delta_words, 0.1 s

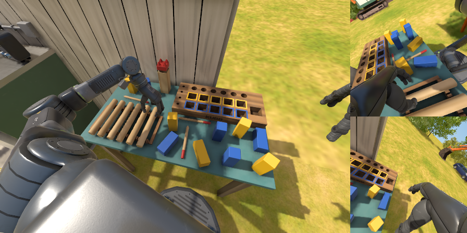R 368 269 187, 0 100 0, 51 0 86, 96, tips 15 -12 123, 23 106 124, 6 106 125, -10 40 67, -21 39 60. L -134 493 394, -22 95 -19, -96 -19 19, 43, tips 15 -18 124, 24 -76 125, 6 -76 125, -10 -41 66, -22 -39 60. Base. Head 31 50. Camera 602, -3 80 59, 100 3 0

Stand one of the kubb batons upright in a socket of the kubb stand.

R right 0t500500500i499500500m499500500r500500500l500500500 L left 6 down 30 near 2 tipnear 1 cw 4 open 1t500501500i500499500m500500500r500500500l500500500 B500500500
